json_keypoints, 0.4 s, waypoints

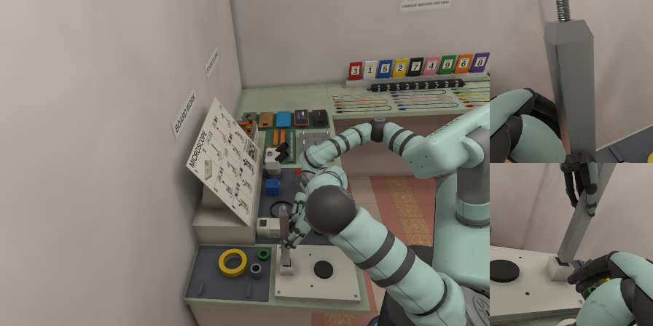R 483 -58 894, -32 35 -88, 36 90 23, 67, tips 12 0 105, 18 79 106, 3 79 105. L 497 102 979, 60 24 -76, 31 -95 -6, 23, tips 13 -19 104, 18 -55 105, 3 -55 104. Base. Camera 275 596 1681, 42 -66 -62, -88 -45 -12
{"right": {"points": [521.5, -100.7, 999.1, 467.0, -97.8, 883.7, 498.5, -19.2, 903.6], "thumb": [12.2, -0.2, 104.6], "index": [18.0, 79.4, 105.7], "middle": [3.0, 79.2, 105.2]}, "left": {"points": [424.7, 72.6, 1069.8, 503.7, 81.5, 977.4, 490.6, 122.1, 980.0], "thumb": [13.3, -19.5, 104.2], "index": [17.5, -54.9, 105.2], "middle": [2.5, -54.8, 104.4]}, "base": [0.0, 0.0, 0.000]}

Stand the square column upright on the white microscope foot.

{"right": {"points": [520.5, -100.8, 999.6, 466.2, -98.3, 883.9, 498.0, -19.1, 904.0], "thumb": [12.3, -0.8, 104.5], "middle": [3.1, 79.1, 105.2]}, "left": {"points": [424.7, 73.3, 1064.8, 501.0, 89.1, 972.5, 492.6, 115.3, 974.2], "thumb": [21.4, -71.2, 68.6], "index": [16.6, -19.5, 83.6], "middle": [4.4, -35.6, 94.5]}}
